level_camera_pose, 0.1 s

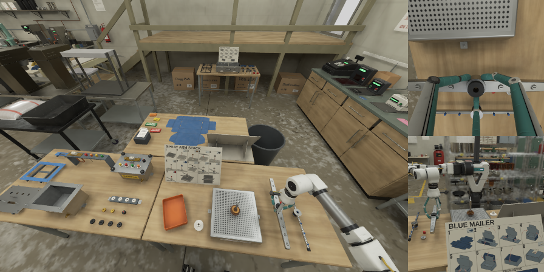R 439 897 310, 0 100 0, 61 0 79, 40, tips 0 -21 198, 18 10 199, -33 20 199. Base. Camera 982, 0 68 73, 100 1 0
R610724327500600500561500579040t500500500i500500500m500500500 B500500500

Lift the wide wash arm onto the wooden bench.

R610736327500600500560500580025t499505499i487500496m522489494
